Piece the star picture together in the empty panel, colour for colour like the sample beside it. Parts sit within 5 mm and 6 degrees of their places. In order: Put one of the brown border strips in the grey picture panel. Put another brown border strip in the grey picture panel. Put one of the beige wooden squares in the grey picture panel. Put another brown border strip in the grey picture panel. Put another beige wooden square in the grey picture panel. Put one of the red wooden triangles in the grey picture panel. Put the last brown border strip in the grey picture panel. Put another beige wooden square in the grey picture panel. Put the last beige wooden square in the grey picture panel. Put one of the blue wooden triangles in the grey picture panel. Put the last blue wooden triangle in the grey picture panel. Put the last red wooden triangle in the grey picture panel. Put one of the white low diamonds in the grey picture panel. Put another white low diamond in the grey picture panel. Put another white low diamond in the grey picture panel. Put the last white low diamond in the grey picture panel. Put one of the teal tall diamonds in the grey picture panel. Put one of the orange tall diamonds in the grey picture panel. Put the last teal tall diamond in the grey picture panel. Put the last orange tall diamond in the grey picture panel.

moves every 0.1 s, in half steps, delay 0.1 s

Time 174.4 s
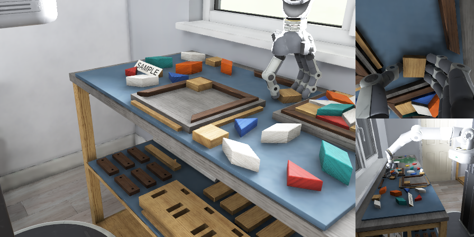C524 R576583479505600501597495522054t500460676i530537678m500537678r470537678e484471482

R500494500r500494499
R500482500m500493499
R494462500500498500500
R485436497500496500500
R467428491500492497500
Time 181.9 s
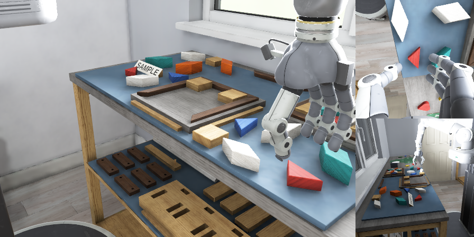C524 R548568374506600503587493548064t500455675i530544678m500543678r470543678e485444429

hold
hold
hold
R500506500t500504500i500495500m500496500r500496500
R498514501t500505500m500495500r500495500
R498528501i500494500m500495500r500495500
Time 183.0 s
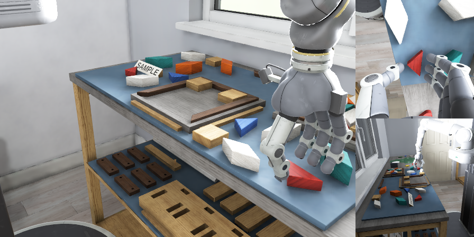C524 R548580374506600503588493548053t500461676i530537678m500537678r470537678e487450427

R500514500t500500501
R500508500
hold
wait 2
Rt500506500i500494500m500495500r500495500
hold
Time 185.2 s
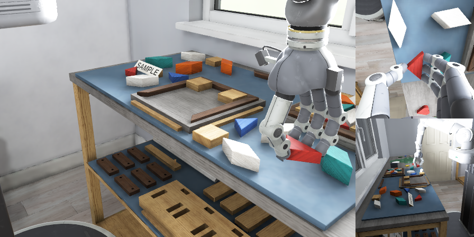C524 R547570380507600504587492548036t500469676i530528678m500528678r470529678e485443431

R475474610503496497500e472442566
R473484617503496497500
R473488617502494499500
R473492617502494499500
R473494617503494497500
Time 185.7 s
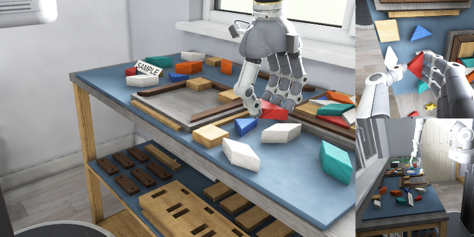C524 R540564410510599506585489552036t500469676i530528678m500528678r470529678e477428448

R473496617503496497500
R473500614503496497500e468476558
R473504617503494497500
R473506617
R473506617503496497500
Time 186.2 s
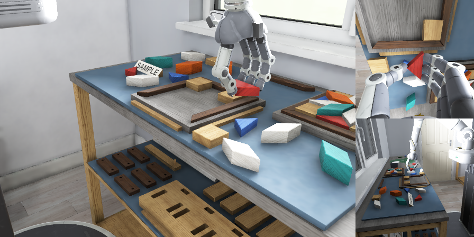C524 R532564443513599508582485555036t500469676i530528678m500528678r470529678e468420463

R473510617503494497500
R472512613503494497500
R475514607503496497500
R478514592503496497500e480504545
R484512568e484506537
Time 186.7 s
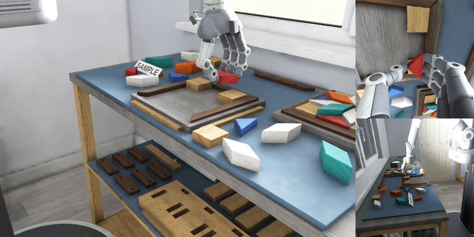C524 R525567473515598511579482558036t500469676i530528678m500528678r470529678e460417475

R489508546e491504521
R495504525
R498504510502498499500
R500504503
R502504499
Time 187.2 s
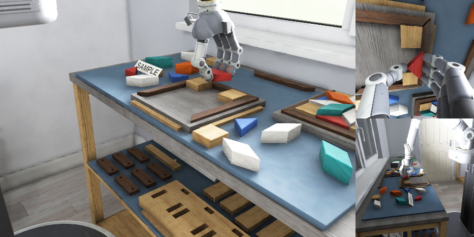C524 R523569482516598512578480560036t500469676i530528678m500528678r470529678e458418481

hold
hold
hold
R499508498500502500500
R497516500
R497522500500502500500
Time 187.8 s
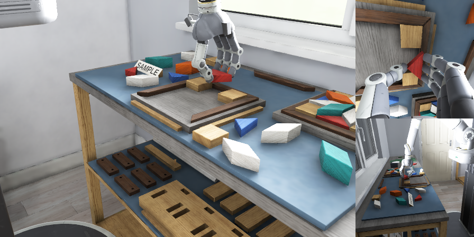C524 R523570482516598512578480559036t500469676i530528678m500528678r470529678e459419481

R500524500
R500522500
R500522500
R501518502
R501514502
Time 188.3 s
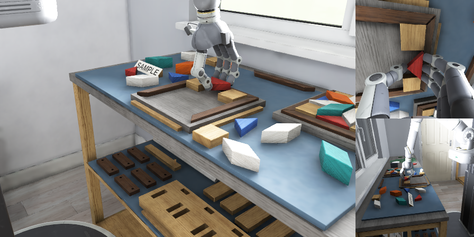C524 R523576482516598512579480558036t500469676i530528678m500528678r470529678e463423480

R501510502
R503508500
R503504500
R501502502
hold
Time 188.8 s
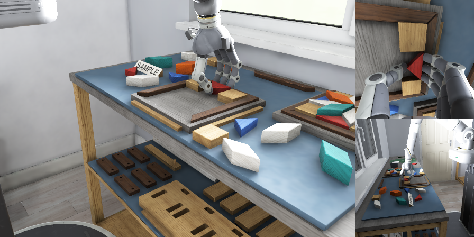C524 R523579483516598512579480558036t500469676i530527678m500528678r470529678e465425479

R500502500
hold
hold
R501502502t500508498i500496499m500496499r500496499
Rt500499500i500499500m500499500r500499500
R501502502t500499500i500502500m500502500r500502500
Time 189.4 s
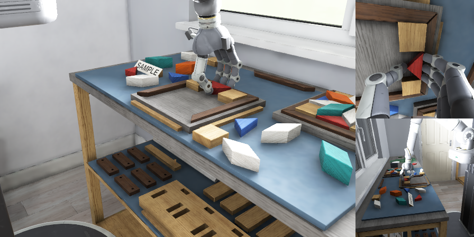C524 R524579483516598512579480558037t500468676i530527678m500528678r470529678e465425479

R503502503t500498500i500503500m500503500r500503500
Rt500497500i500505500m500505500r500504500
Rt500495500i500507500m500505500r500506500
R500500500i500507500r500506500
Rt500498500
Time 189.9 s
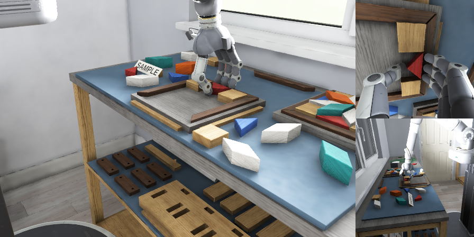C524 R524579483516598512579480558047t500464676i530533678m500534678r470534678e465425480

Ri500501500r500501500
R500494500r500499500
R500486500i500499500
R500472500
R500464500
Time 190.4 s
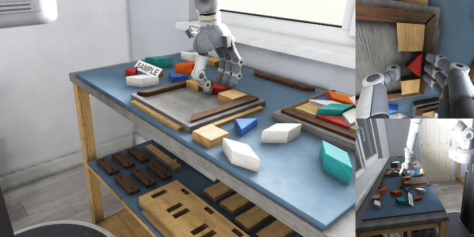C524 R524577483516598512579480558049t500463676i530536678m500535678r470536678e464424480

R500470500
R499482498
R499494498
R500498500
hold
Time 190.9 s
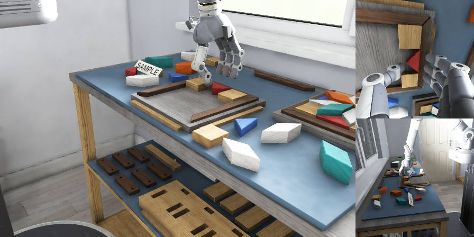C524 R524572483516598512579480558049t500463676i530535678m500535678r470536678e460420481

hold
R500490500t500492500i500508500m500508500r500507500
R501480502500502500500t500484500i500516500m500517500r500516500
R504472507500512500500t500477500i500523500m500523500r500523500
R507468512500524500500t500473500i500526500m500526500r500526500
R516474526500544500500t500473499i500527499m500524499r500524499e462510563
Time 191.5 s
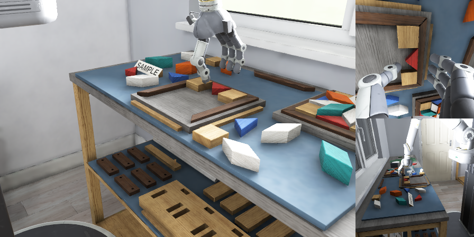C524 R524568483516598511581480555077t500449677i530550678m500550679r470550679e457418482

R524482535500562500500t500471499i500524500m500522500r500521500e457530589
R526488541498572501500t500477500i500523500m500523500r500523500e455546598
R528488542498576501500e453558597
R528490542500578500500e457570591
R529492544500578500500t500495499i500501500m500503500r500503500
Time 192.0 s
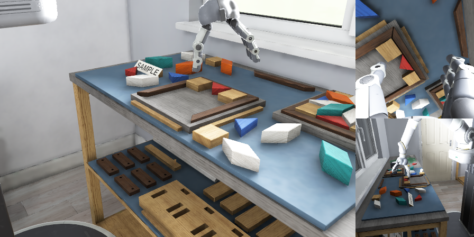C524 R530562492519598501598481502152t500412677i530589678m500588679r470588679e446427504

R530494542500576500500
R530496542500576500500
R529498541500578500500
R529498541500578500500
R532502541500576500500
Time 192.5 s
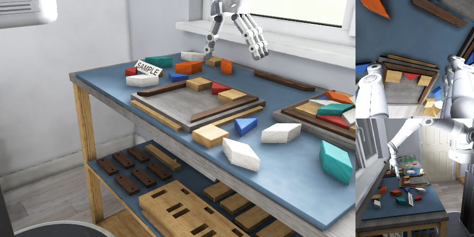C524 R538561504513598488574482435152t500407676i530590678m500591678r470591679e441449521

R533504540502576499500e529576507
R531506540502578499500e534572497
R529506541502578499500e547562484
R529508538503578500500e558558472
R531510537503576500500
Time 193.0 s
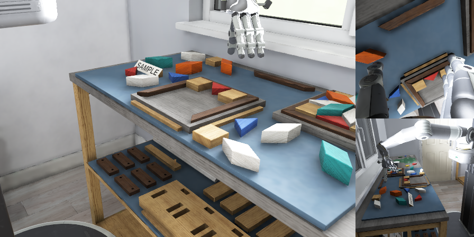C524 R546561515502598481510481402152t500407676i530590678m500591678r470591679e450469521

R530512535502572499500
R528510534502566499500
R523510528504554499500
R517508520504540499500
R510504512503522500500
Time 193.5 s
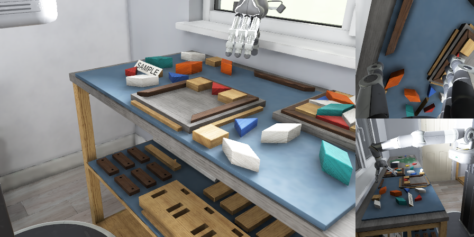C524 R553564524491598484448481416152t500407676i530590678m500591678r470591679e465482510

R505502506502510499500
hold
hold
hold
hold
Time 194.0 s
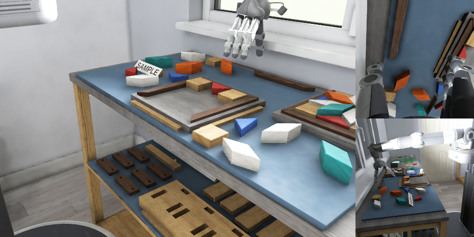C524 R555565526490598486439483423152t500407676i530590678m500591678r470591679e468483506

hold
R500506500
R500514500
R500528500
R500540500
R500546500
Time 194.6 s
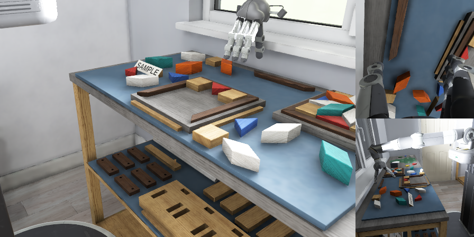C524 R555568526490598486439483422152t500407676i530590678m500591678r470591679e469485506

R500544500
R500536500
R500526500
R500516500
hold
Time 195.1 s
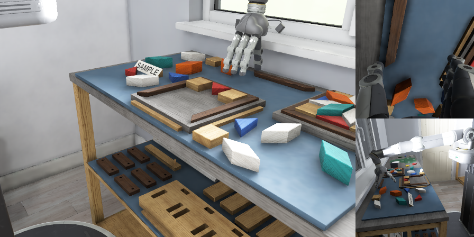C524 R554579526489598486439482422152t500407676i530590678m500591678r470591679e471491503

R497502497
R495500494
R491498489
R487498482
R485500479e476494528
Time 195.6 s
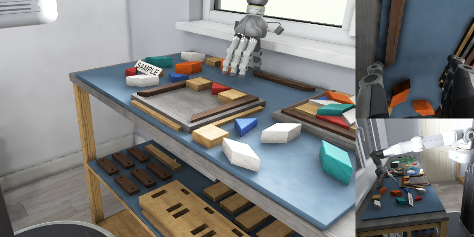C524 R553580525490599486439483422152t500407676i530590678m500591678r470591679e468490506

R485500479e477496525
R483500480
R482500479
R482500479
R483498480
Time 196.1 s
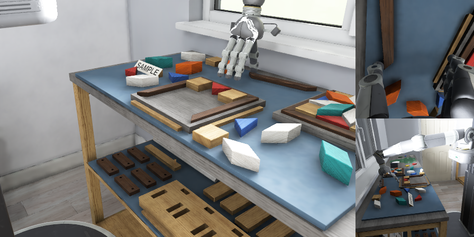C524 R549580519490599487439483422152t500407676i530590678m500591678r470591679e462488513

R485500479
R485500482
R488500486
R494498492
hold
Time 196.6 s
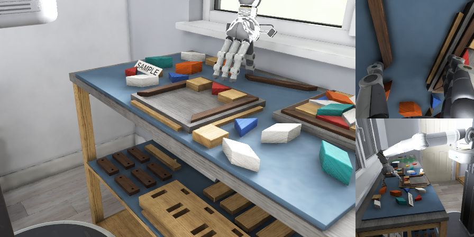C524 R545580514490599486439483422152t500407676i530590678m500591678r470591679e457485517

R501496502
hold
hold
hold
R500494500
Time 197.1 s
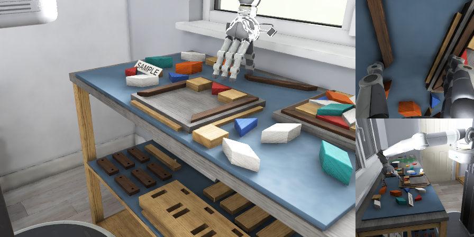C524 R545580514490598486439483422152t500407676i530590678m500591678r470591679e457484517

R500486500
R500484500
R500486500
R500492500
R500496500
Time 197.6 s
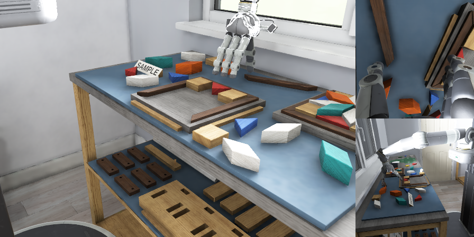C524 R545576514490599486439483422152t500407676i530590678m500591678r470591679e457483517

hold
hold
R500488500t500505500i500496499m500495499r500495499
R500474500t500513500i500488499m500488499r500487499
R502458499500494500500m500489499
R504450499500484500500t500510500i500489500m500489500r500489500e493472504
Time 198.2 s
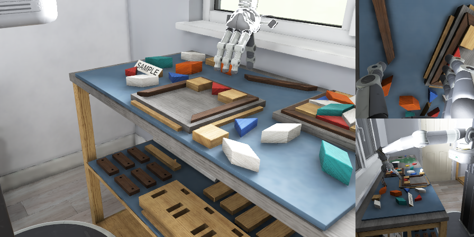C524 R545572514490599486440483422142t500416677i530581678m500581678r470581678e457481517

R507462502503468500500t500508499i500488500m500488500r500488500e495480504
R508482504503454500500t500507499i500487500m500488500r500488500e493482504
R513492503502448499500t500506500i500488500m500488500r500489500
R513494503502446499500t500507500i500488500m500488500r500488500
R513496503502444499500t500508500i500488500m500488500r500488500
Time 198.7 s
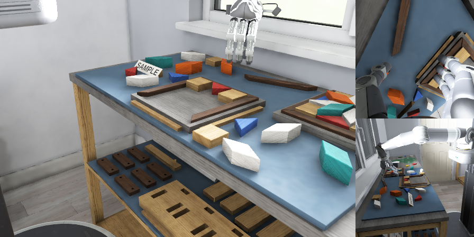C524 R548565514496599485473485405114t500427676i530563678m500564678r470564678e455474518

R514496504503444500500t500509500i500488500m500488500r500488500
R513498503503444500500t500510500i500488500m500488500r500488500
R514498501502446499500t500511500i500488500m500488500r500488500
R514498501502446499500t500511500i500488500m500488500r500488500
R513498503503444500500t500511500i500488500m500488500r500488500
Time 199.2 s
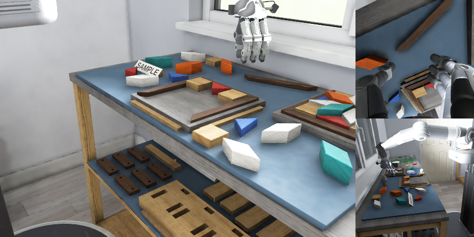C524 R552565515503599487525487404082t500440676i530544678m500545678r470545678e455468517

R513498500503444500500t500510500i500488500m500488500r500488500e508484494
R514498501503446500500t500511500i500489500m500489500r500489500
R514500501501446502500t500511500i500495500m500495500r500495500
R514500501501444502500t500512500i500497500m500496500r500496500
R514502501503444503500t500512500
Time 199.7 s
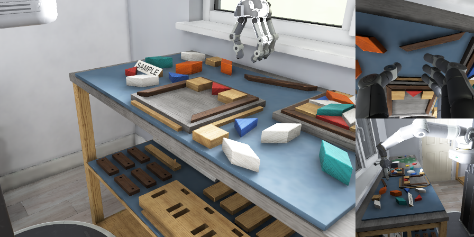C524 R555565516507599492571489431052t500455676i530530678m500530678r470530678e457463515

R514502501503444503500t500512500
R514502501501444502500t500503499i500497500m500498500r500498500
R514502504501444502500t500503499i500499500m500499500r500499500
R514504501501444502500t500504499i500499500m500499500r500499500
R514504501501446502500t500509498i500497499m500497499r500497499e522498479
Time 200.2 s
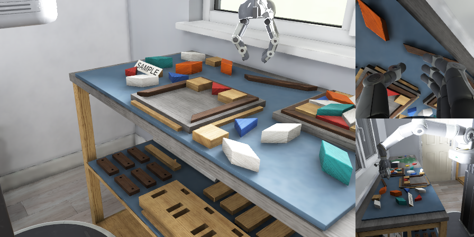C524 R559565517508600498597492477039t500466676i530528678m500528678r470528678e463459509

R514502501500446503500t500501500i500501500m500500499r500500499e522504479
R514504501500444503500t500500501m500501500r500501500e525506477
R515506503500444503500t500499501m500502501
R515506503500444503500
R514508501500444503500
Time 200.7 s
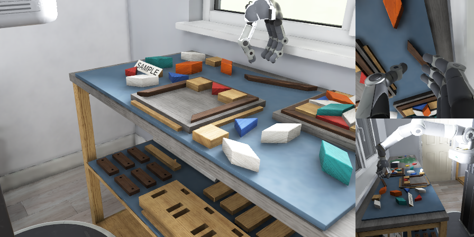C524 R563567517505600501595495530036t500469676i530528678m500528678r470528678e469460502

R514508501500446503500r500501500
R514508501498448501500
R513506503498450501500
R510506502498458501500
R508506501500470500500
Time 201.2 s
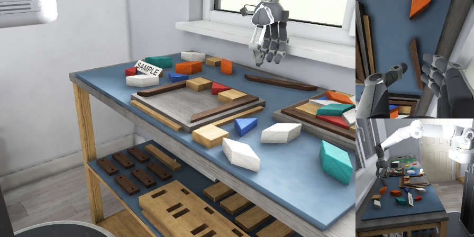C524 R567568518502600502569497572036t500469676i530528678m500528678r470529678e475464495

R506504500500482500500
R501500502500492500500
hold
R500500500500500500500
hold
hold
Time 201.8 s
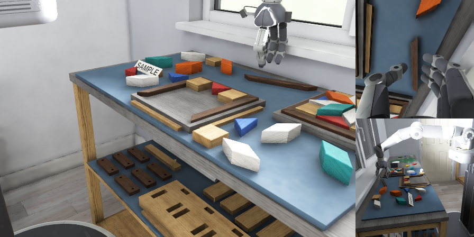C524 R568569518502600502560497580036t500469676i530528678m500528678r470529678e477466494

hold
R500506503500498500500
R497514505500494500500
R494530505500492500500
R494542505500490500500
R495546504
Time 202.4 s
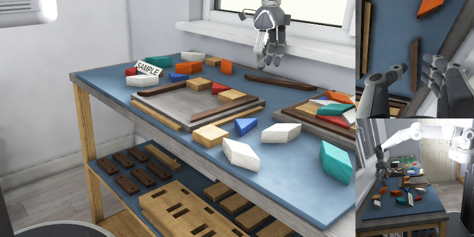C524 R567574519501600502556498583036t500469676i530528678m500528678r470529678e477470494

R498544501
R500536500
R500526500
R500516500
R500506500
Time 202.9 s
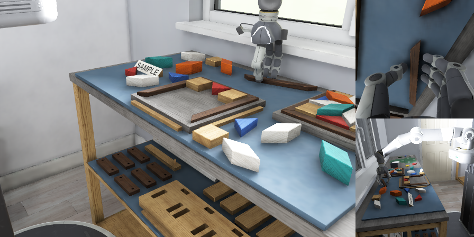C524 R567584519501600502555498584036t500469676i530528678m500528678r470529678e478476493

hold
R500500500
R500500500500498500500
R500500500
hold
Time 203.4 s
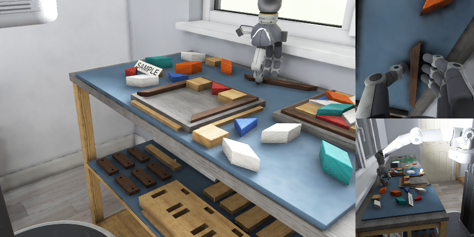C524 R567584519501600502554498584036t500469676i530528678m500528678r470529678e478476493

Rt500504500i500496500m500495500r500496500
Rt500505500
Ri500496500m500495500r500496500
Rt500505500i500496500m500495500r500496500
Rt500505500i500496500m500495500r500496500
Ri500496500m500495500r500496500
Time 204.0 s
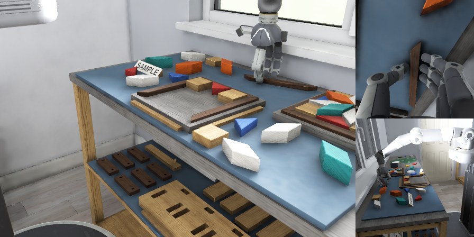C524 R567584519501600502554498584025t500474676i530524678m500522678r470524678e478476493

Rt500501500i500496500m500498500r500496500
Rt500499500i500496500m500500499r500496500
Ri500501500r500499500
Rt500504499i500500499m500497499
Rt500508498i500498499m500495499r500499499
Rt500510497i500496499m500494499r500497499
R500498500t500508497m500495499
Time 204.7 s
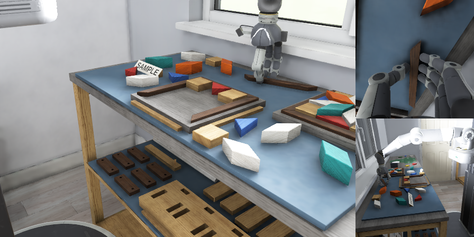C524 R567584519501600502554498584020t500476676i530520678m500520678r470520678e478476493

R500488500
R500474500500502500500e492482506
R496450495500508500500t500507498m500494498r500496499e489462512
R487432488500516500500e480436517
R473436471500536500500
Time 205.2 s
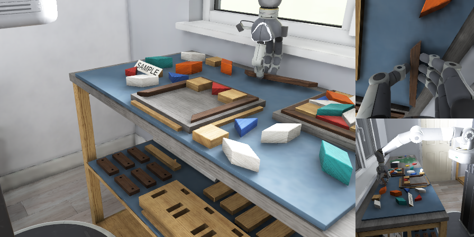C524 R566577518502600502558497582019t500477676i530520678m500520678r470520678e476467495

R458452457500556500500
R448470447500570500500
R443482441500576500500
R441488440500578500500e455452527
R441488440498580501500e456464529
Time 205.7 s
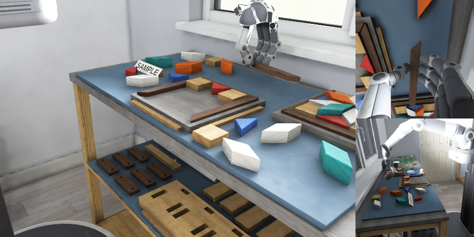C524 R555567507503600502591496542019t500477676i530520678m500519678r470520678e466450500

R443490441498580501500e458472528
R443492441498578501500e459478526
R441494440498578501500e462486527
R441496440498578501500
R443496441497578500500
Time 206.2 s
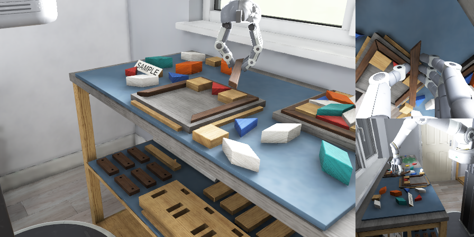C524 R537564489504600499592496461019t500477676i530520678m500519678r470520678e453441509

R443498441497578500500
R443500441500580500500
R443502438498580501500e478512524
R443502438498578501500e481518524
R443504441498578501500
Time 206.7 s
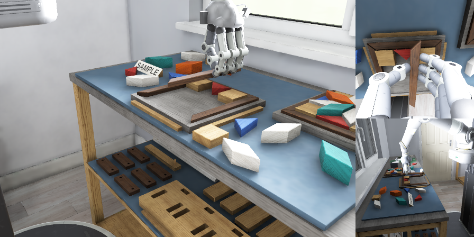C524 R521564472502600496539495408019t500477676i530520678m500519678r470520678e446442514

R443506441498578501500
R443506441498578501500
R443508438498580501500
R443510441498578501500e505532512
R447510443498574501500
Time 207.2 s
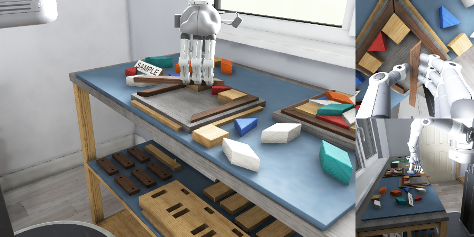C524 R506566455498600495465495406019t500477676i530520678m500519678r470520678e445448518

R451510447498570501500
R458510457500556503500
R470508468500540503500
R483506480498524501500
R491504492498512501500
